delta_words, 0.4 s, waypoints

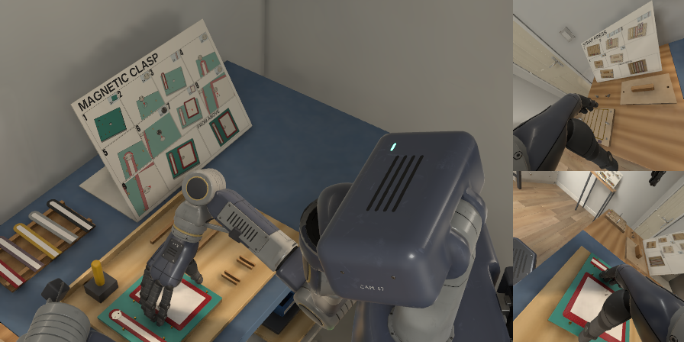R -151 1127 825, 1 100 -2, -60 -1 -80, 96, tips 15 -13 123, 21 107 124, 4 106 125, -13 106 122, -28 101 104. L -342 900 462, 0 100 0, 100 0 0, 96, tips 15 12 123, 21 -106 124, 4 -106 125, -13 -107 122, -28 -104 102. Base. Camera 1167, 0 69 73, 100 0 0

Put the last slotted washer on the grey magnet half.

R up 15 tipaway 0t500500500i500500500m500500500r500501500l500503498 L right 0
